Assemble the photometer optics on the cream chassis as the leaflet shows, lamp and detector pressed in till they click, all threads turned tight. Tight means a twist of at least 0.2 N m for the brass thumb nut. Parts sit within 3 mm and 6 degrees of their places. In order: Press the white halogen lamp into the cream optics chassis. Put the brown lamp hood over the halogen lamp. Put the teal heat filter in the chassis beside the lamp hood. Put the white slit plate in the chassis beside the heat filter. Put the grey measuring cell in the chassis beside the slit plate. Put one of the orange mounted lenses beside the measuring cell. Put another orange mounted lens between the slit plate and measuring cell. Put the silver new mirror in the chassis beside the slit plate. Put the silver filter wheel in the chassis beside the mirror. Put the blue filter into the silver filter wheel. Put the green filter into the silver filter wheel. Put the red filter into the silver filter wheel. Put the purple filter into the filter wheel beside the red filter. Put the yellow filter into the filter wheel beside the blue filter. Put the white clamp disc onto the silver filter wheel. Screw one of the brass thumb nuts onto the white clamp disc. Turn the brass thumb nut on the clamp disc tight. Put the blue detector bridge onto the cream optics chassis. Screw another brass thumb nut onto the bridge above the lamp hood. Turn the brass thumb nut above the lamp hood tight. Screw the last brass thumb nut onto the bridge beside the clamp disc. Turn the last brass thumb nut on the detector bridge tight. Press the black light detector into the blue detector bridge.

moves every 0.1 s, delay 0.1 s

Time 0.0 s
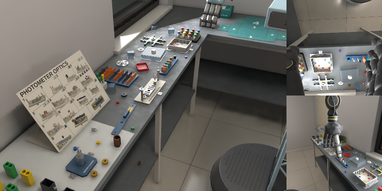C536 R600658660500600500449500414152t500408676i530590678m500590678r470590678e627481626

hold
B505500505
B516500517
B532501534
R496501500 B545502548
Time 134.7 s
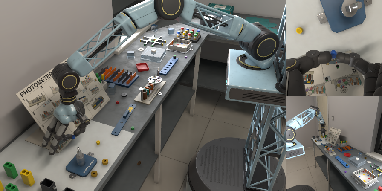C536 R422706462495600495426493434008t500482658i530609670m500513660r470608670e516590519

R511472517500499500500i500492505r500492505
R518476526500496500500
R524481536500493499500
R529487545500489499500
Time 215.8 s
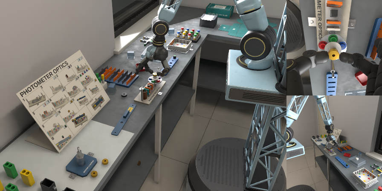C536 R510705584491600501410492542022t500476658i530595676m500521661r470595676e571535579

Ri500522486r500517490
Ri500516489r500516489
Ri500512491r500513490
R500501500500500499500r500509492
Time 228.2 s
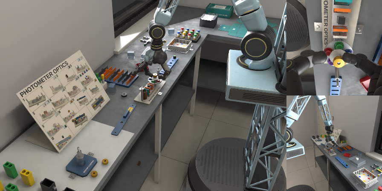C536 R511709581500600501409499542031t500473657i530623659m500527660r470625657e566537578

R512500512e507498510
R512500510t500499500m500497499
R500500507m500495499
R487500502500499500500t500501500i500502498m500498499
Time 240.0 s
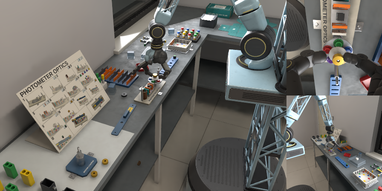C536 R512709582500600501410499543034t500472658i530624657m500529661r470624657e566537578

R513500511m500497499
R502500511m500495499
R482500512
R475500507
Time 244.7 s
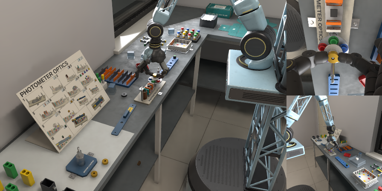C536 R509709584500600500411500546017t500476657i530595676m500517659r470595676e565538580

R500499499500506500500
R501499500500506500500
R501499500500506500500
R501499500500505499500
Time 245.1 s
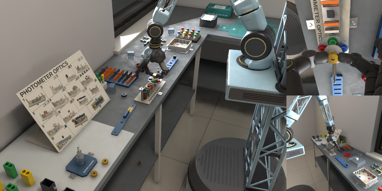C536 R509709584500600500414500552017t500476657i530595676m500517659r470594676e565538579

R501499501500505499500
R501500501500505500500
R502499501500505500500
R502499501500508500500
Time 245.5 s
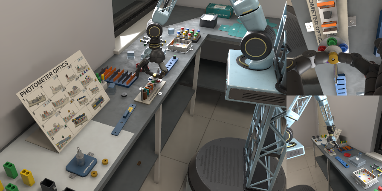C536 R509709584500600500419500558017t500477657i530595676m500517659r470594676e564538578

R502500502500512500500
R502500502500515500500
R502500502500516500500
R503500502500516500500
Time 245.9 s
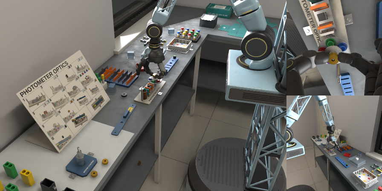C536 R509709583500600500429500570016t500477656i530595676m500517659r470594676e564538576

R503500502500516500500
R504500503500514500500
R505499502500509500500t500517492m500471480
R506499503499506500500
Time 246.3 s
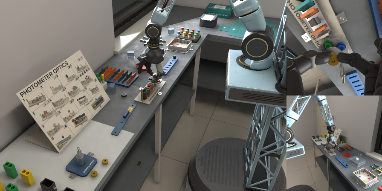C536 R508709583500600501444500583013t500479656i530595676m500515659r470594676e563538573

R506500502499506500500
R506500503500506500500
R506500503500506500500
R507500502500508500500
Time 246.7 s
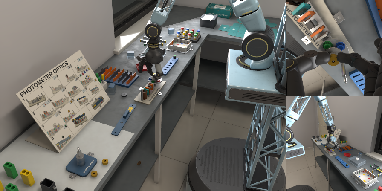C536 R508709583500600500453500588012t500479656i530595676m500515659r470594676e562538572

R507500503500512500500
R507500503500513500500
R508500502499510500500
R509499502499507500500
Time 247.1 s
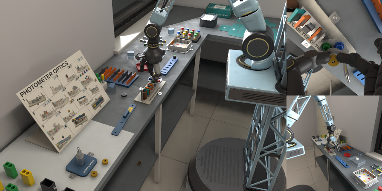C536 R508709583500600501463499593011t500480656i530595676m500514659r470594676e562538570

R510499502500506500500
R510500502500505500500
R510500502500505500500
R510499502500508500500
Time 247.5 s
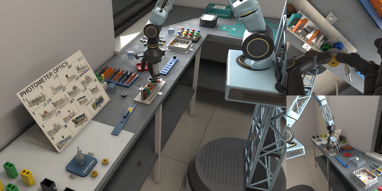C536 R507709584500600501474500596009t500481656i530595676m500513659r470594676e561538569

R511499501500512500500
R511499501499511500500
R511499501499506500500
hold
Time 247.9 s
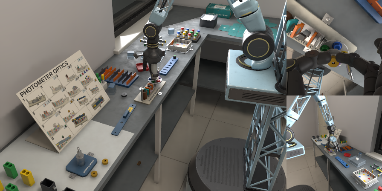C536 R507709584500600500486500599007t500482656i530595676m500513659r470594676e561538568

hold
R501499500500500500500
hold
Rt500517491m500472481
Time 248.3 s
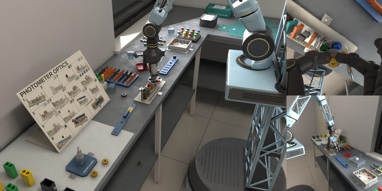C536 R506709584501600500487500599004t500483656i530595676m500510658r470594676e560539568

hold
Rt500516492m500475482
Rt500516491m500476483
hold
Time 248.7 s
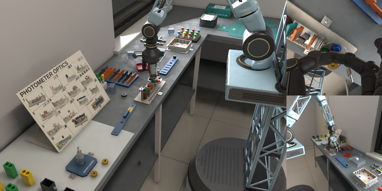C536 R505709584501600500488500599000t500487655i530595676m500504656r470594676e559539568

R501500500
Rm500476481
Rt500514490
Rt500513490m500477481
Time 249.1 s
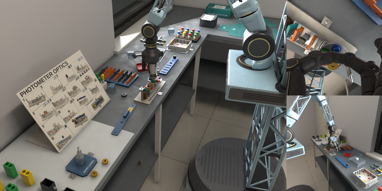C536 R505709584501600500488500599000t500488655i530595676m500504657r470594676e559539568

Rm500478482
R500500500500500500500t500512490m500479482
Rt500511490
Rm500480483
Rt500510491m500482483
Rt500509492m500483484
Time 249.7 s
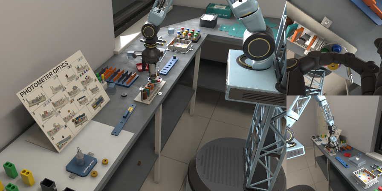C536 R505709584501600500488500599000t500487654i530595676m500503655r470594676e559539568

Rt500503496i500506497m500492491r500507497
Rt500490502i500518490m500511501r500520489
Rt500480506i500524486m500527506
Rt500480506i500522486m500528508r500519487
Rt500487503i500514489m500519505r500515489
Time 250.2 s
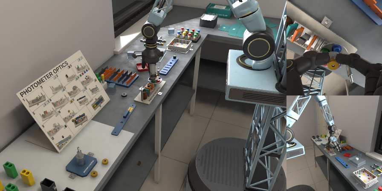C536 R505709584501600500488500599020t500475655i530615665m500519657r470612667e559539568

Rt500496501m500506502
Rt500501500i500502498m500499500
Rt500502501i500505496
Rt500502501i500505496m500498500
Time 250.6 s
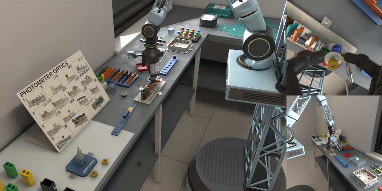C536 R505709584501600500488500599038t500468657i530621661m500530660r470624657e559539568

Rt500502501i500503497m500498500
Rt500502500m500498500
Rt500502500i500501499m500498500
Ri500503497
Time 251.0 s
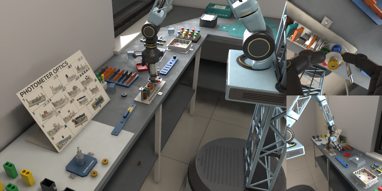C536 R505709584501600500488500599033t500471658i530622659m500527660r470624657e559539568

Rm500499500
Rt500501500m500499500
Rt500501500
Rt500502500m500499500
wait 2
R505499500t500499500m500501500
R516499500500501501500t500499500
R521498501
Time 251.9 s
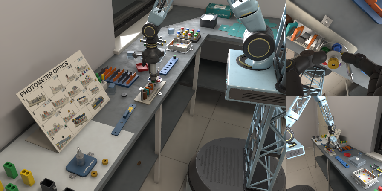C536 R506709584501600500488500599030t500472658i530622659m500525660r470624657e559539568

R516498501500500501500
R509500501
R506500501
R506499501
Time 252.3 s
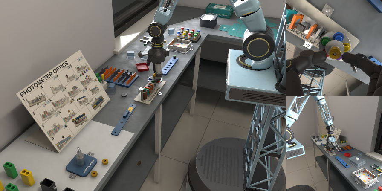C536 R513709584499600500488500599031t500472658i530622659m500526660r470624657e563537568

R506499500
R506500500500497500500
R500500500500500500500m500499500
hold
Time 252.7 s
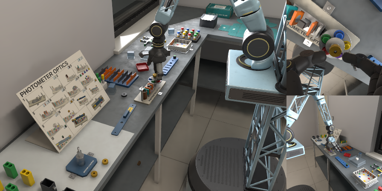C536 R514708584499600500485500599032t500472658i530622659m500527660r470624657e564536569

hold
hold
hold
hold
R496500500500501500500
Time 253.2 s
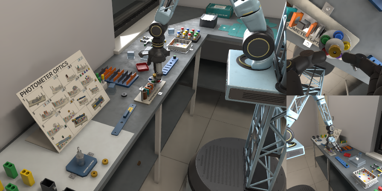C536 R513708584499600500488500599031t500472658i530622659m500526660r470624657e564536568

R493501500
R492501500500501499500
R494500500500500500500t500499500m500502500
R497500500500493500500
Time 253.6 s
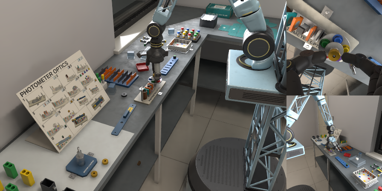C536 R511709584500600500489500599031t500472658i530622659m500526660r470624657e562537568

R499500500500485500500
R500500500500481500500t500498500m500502500
R500500500500481500500m500501500
R500500500500481500500t500497500m500503500
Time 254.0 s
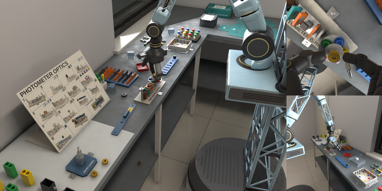C536 R510709584500600500468500595034t500470658i530622659m500528660r470624657e563537570

R500500500500481500500t500497500
R500500500500481500500
R500500500500481500500
R500500500500481500500
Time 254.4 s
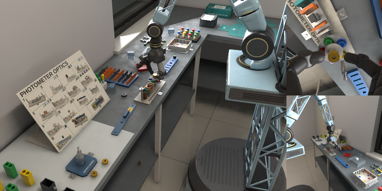C536 R510709584500600500443500582039t500468658i530622659m500530660r470624657e564537573

R500500500500481500500
R500500500500481500500
R500500500500481500500
R500500500500481500500
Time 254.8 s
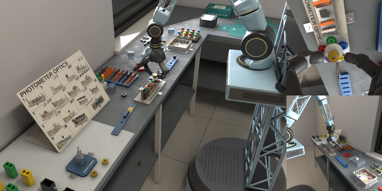C536 R510709584500600500422499562040t500467658i530622659m500531660r470624657e564538576

R501500500500482500500
R500500500500489500500
R500500500
hold
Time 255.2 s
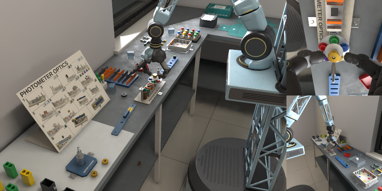C536 R510709584499600500411499545040t500467658i530622659m500531660r470624657e565538579

hold
Rt500503500i500502498m500498500
R501500500t500507500m500495500
Rt500506500m500495500
Ri500503497m500495500
Rt500502500m500495500
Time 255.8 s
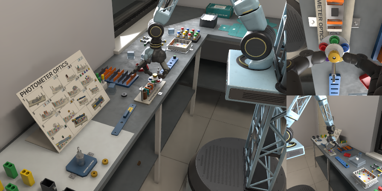C536 R510709584499600500411499545031t500472658i530621660m500527660r470624657e565538579

Rt500502500m500495500
Rt500502500m500495500
Rt500503500m500495500
Rt500504500m500500499
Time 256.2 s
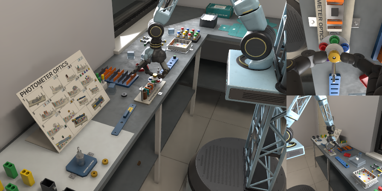C536 R510709584499600500411499545025t500474658i530621660m500522660r470624657e565538579

Rt500504500
Rt500506497i500502498m500487494r500498502
Rt500512492i500499501m500475486r500495504
Rt500518488i500495504m500467479r500493506
Rt500517489i500493505m500470480r500492506
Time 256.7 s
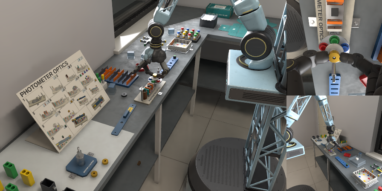C536 R510709584499600500411499545019t500477658i530620662m500519659r470623659e565538579

R500499499500506500500t500518490i500492506m500469481r500492506
R500499499500512500500i500492506r500492506
R500498500500515500500i500492505r500492505
R500499500500516500500i500495503r500492505
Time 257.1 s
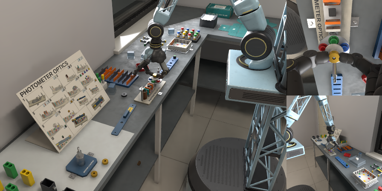C536 R510709584500600500413499550017t500478657i530612667m500519659r470614666e565538578

R500499500500516500500t500518489r500492505
R501500501500496500500i500496502r500492505
hold
Ri500495503r500496502
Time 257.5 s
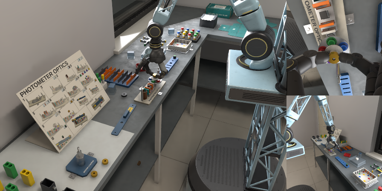C536 R510709584499600500422499562017t500478657i530605671m500519659r470603673e564538576

Ri500495502
hold
R500500500i500497501r500498501
Ri500496502
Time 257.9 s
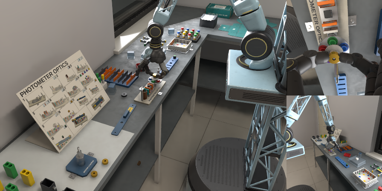C536 R510709584499600500419499559017t500478657i530599675m500519659r470599675e564538576

hold
hold
R500500500500500500500
hold
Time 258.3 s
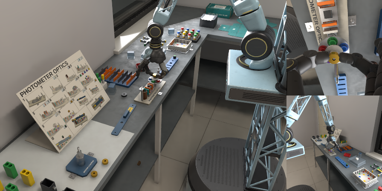C536 R510709584499600500419499559017t500478657i530595676m500519659r470598675e564538576

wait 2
Rt500515491m500473484r500499500
Rt500507497m500487495
Rt500499500m500499500r500501500
Rm500499500r500501500
Rm500500499
Rt500500499m500500499
Rt500498499m500501499
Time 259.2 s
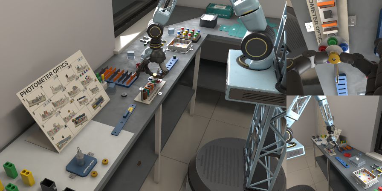C536 R510709584499600500419499559022t500476657i530595677m500521660r470598676e564538576

Rt500496500m500503500
Rt500495500m500503500
Rt500497500
Rt500500501i500514493m500502500r500512493
R501495501i500519490r500519488
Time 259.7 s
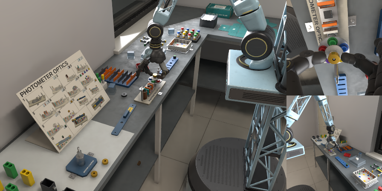C536 R510709584499600500419499559029t500472657i530595676m500524660r470598675e564538576

R501489501i500517490r500519487
R499483497500499500500i500512491r500513490
R495480491500498500500t500502500i500513489m500499500r500511491
R489479481500497500500t500505500m500495500
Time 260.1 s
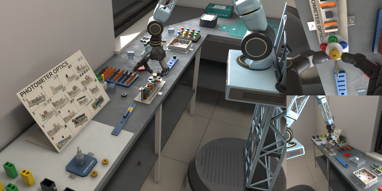C536 R509704583499600501419499558029t500473658i530615665m500525660r470619662e568536575

R485480471500496499500
R478484461500495499500t500504500m500495500
R473488452500494500500t500499500m500499500
R470494445499494500500t500502498i500499502m500494497r500498502
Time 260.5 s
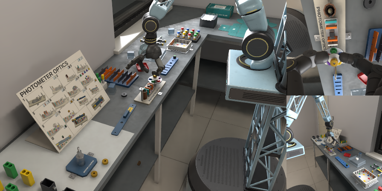C536 R502696570500600501415499553019t500477658i530624657m500520660r470624657e570533569

R469497442499493500500t500499500i500501500m500499500r500500499
R468500442500493500500t500502500r500500499
R468500441500493500500t500505498i500497503m500492497r500498502
R469500443499493500500t500500501i500499500m500501501r500501499e477513483
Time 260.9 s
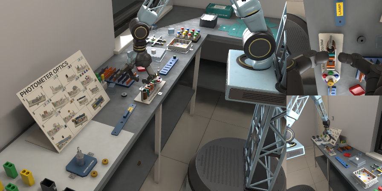C536 R489695545500600501410500544017t500478658i530624658m500518659r470624657e562536559

R471500447499493500500t500501501i500502498e478514485
R475503455499495500500e479514485
R480508461500496501500r500505496e480514485
R484516470500497501500i500504496r500505496e479515487
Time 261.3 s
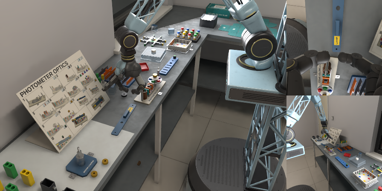C536 R478696526501600500407501537015t500479658i530622660m500518660r470620661e552542552

R488522478499497501500e479517488
R491527486e480517491
R495527491i500504496e482516493
R498522496i500503497e486513495
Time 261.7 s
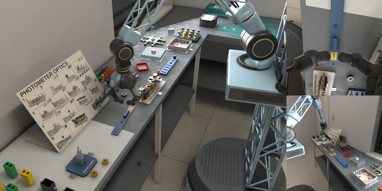C536 R473704516501600500406501533016t500479658i530622660m500518660r470624657e543549546

R500516499e491509497
R500509500e495505499
hold
R500500500
